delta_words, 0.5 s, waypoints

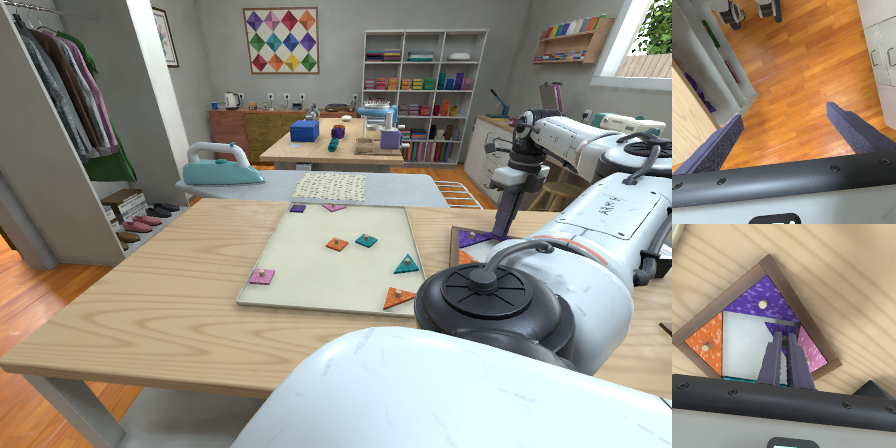R 426 359 591, 0 100 0, 91 0 41, 8. L -459 55 -101, 0 100 0, -37 0 -93, 128. Base. Head -68 30. Camera 417, 0 50 87, 100 0 0

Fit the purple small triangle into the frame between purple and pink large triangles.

R right 1 down 21 away 1 cw 1 close 1 L right 0 B500500500
